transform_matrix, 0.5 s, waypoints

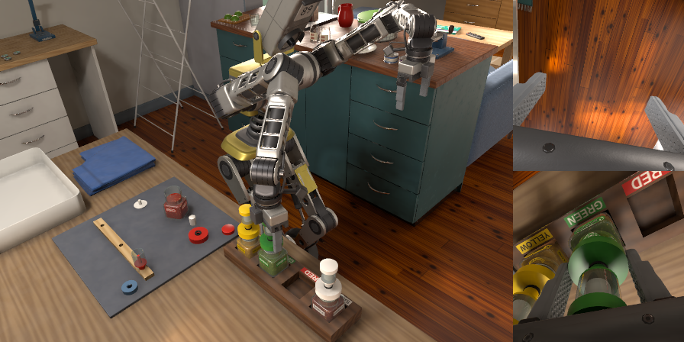R 456 -417 135, 0 0 -100, 97 -26 0, 59. L 475 141 331, 0 0 -100, 0 100 0, 110. Base. Camera 1089 -933 894, -66 51 -56, 65 76 -8
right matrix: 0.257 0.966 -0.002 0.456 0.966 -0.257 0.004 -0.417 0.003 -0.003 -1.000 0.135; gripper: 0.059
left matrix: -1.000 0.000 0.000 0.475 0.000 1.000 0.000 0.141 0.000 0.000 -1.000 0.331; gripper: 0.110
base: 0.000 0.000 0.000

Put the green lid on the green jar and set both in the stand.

right matrix: 0.258 0.966 -0.008 0.455 0.966 -0.258 0.002 -0.416 0.000 -0.009 -1.000 0.129; gripper: 0.054
